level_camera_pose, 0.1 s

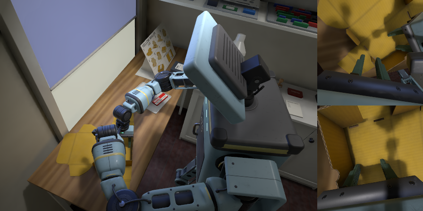R -113 970 567, 1 96 -29, -100 0 -4, 56. L -144 880 457, 1 100 8, 75 -6 66, 30. Base. Camera 987, 6 74 67, 100 -8 0
R472742392501596471400500496056 L464720364501600508575494566030 B500500500

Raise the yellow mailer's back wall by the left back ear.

R472746392501596472400499496056 L457720363503600505555495583030
